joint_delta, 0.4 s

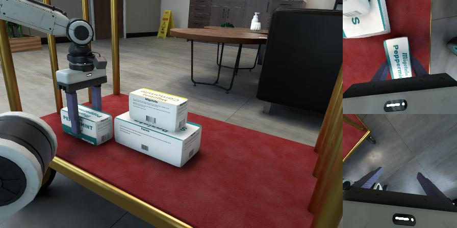R joints 52 64 -57 109 74 -93 40, 419 -335 569, 0 0 -100, 0 -100 0, 128. L joints -22 20 16 86 26 -71 -60, 225 445 257, 0 0 -100, -67 -74 0, 65. Torso joints 80. Camera 331 -232 574, 19 90 -38, 98 -18 6

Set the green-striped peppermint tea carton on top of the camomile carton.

L495502503515502490504497
